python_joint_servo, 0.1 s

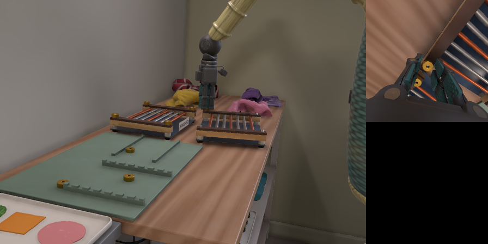R joints 135 23 -5 97 -22 -37 138, 749 -459 80, 0 0 -100, -63 77 0, 32. Torso joints 673. Base. Camera 147 862 366, 46 -86 -24, -88 -48 5
arm.servo_j([2.359, 0.410, -0.080, 1.685, -0.379, -0.650, 2.411])
arm.gripper.move(0.032)
torso.move(0.673)
base.move(0.000, 0.000, 0.000)

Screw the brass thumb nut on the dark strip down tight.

arm.servo_j([2.363, 0.484, -0.012, 1.686, -0.530, -0.685, 2.107])
